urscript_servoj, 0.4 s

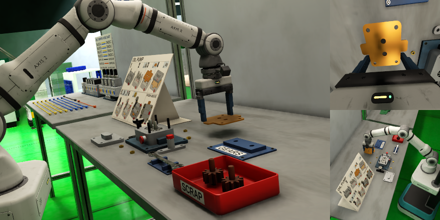R joints -15 48 67 0 64 -89, 711 180 59, 0 1 -100, -97 -25 0, 90. Torso joints 442. Camera 355 -971 301, 16 97 -17, 97 -18 -13
servoj([-0.2679, 0.8441, 1.1753, 0.0055, 1.1187, -1.5558])
rq_move(47)
set_torso([0.442])

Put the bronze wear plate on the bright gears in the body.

servoj([-0.3097, 0.6682, 1.3827, 0.0017, 1.0880, -1.5130])
rq_move(70)
